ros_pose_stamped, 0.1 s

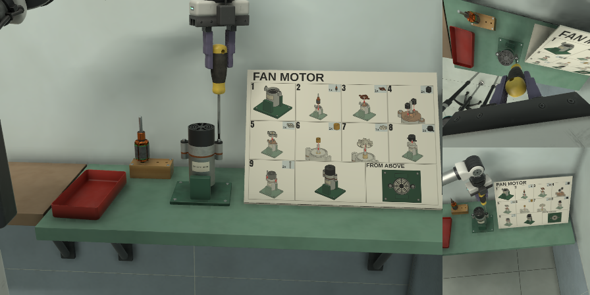R 698 -363 301, 0 0 -100, 42 -91 0, 33. Camera -285 -422 472, 94 5 -34, 6 -100 0
pose: {position: {x: 0.6976, y: -0.3633, z: 0.3005}, orientation: {x: -0.977, y: -0.215, z: -0.001, w: 0.001}}
gripper: {position: 0.0327}

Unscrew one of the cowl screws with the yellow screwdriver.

pose: {position: {x: 0.6977, y: -0.3624, z: 0.2985}, orientation: {x: -0.886, y: -0.464, z: -0.001, w: 0.001}}
gripper: {position: 0.0236}
